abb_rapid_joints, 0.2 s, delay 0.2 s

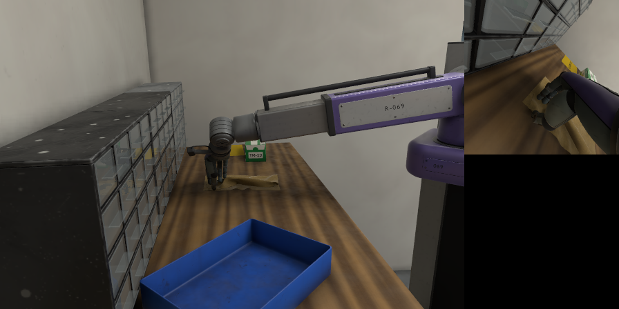R joints 54 81 153 -42 -71 81, 354 -620 22, -5 -6 -100, -57 -82 8, 24, tips 15 28 122, 21 67 123, 4 67 123, -12 67 120, -28 69 108. Torso joints 673. Camera 1093 163 423, -70 -66 -28, -68 73 -3
MoveAbsJ [54.3,81.0,153.2,-41.5,-70.7,81.2], vmax, fine, tool0;
g_MoveTo 24.3;
Set_thumb [14.9,28.0,122.2];
Set_index [20.8,67.5,123.0];
Set_middle [4.5,67.1,123.0];
Set_ring [-12.3,67.0,119.6];
Set_little [-27.6,69.2,107.7];
Set_torso [672.8];

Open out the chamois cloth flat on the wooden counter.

MoveAbsJ [54.9,80.7,156.5,-41.5,-70.0,80.9], vmax, fine, tool0;
g_MoveTo 24.8;
Set_thumb [15.4,27.2,121.9];
Set_index [20.8,67.7,123.0];
Set_middle [4.3,67.4,123.0];
Set_ring [-12.4,67.2,119.1];
Set_little [-27.6,69.7,107.6];
